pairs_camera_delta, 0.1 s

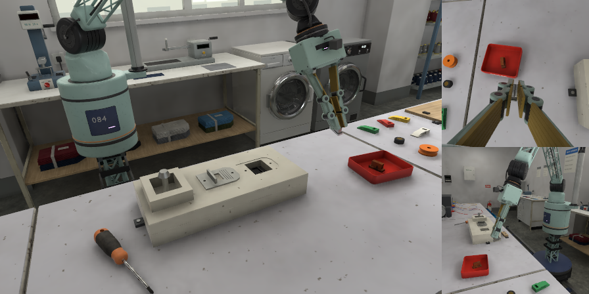R 333 -75 847, 34 93 13, -91 36 -21, 10. Camera 461, -5 -89 -45

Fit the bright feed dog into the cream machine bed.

position x=-30 y=-2 z=-18 rotation rx=+3.3 ry=-0.5 rz=-4.4 grip=-10
